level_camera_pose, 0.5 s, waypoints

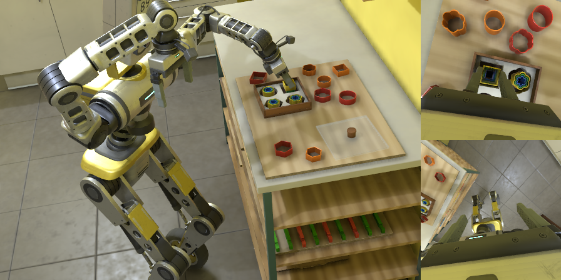R -182 831 1257, 0 100 0, -53 0 -85, 110. L 152 1184 1778, 44 89 7, 16 0 -99, 37. Base. Camera 1247, -7 62 78, 99 11 0
R454708564500600500447500415110 L538796695544589507516500401037 B500500500

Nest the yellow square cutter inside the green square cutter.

L538799695544589507516500401034
